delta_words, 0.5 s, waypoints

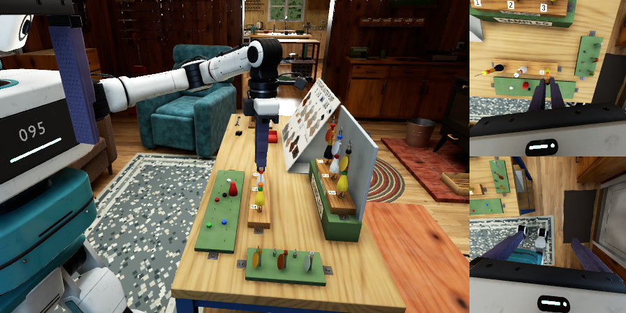R -185 118 243, 0 100 0, -29 0 -96, 128. L 66 334 678, 0 100 0, 12 0 -99, 12. Base. Camera 1318, 0 43 90, 100 0 0

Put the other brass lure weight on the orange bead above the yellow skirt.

R right 0 L down 46 close 12 B500500500
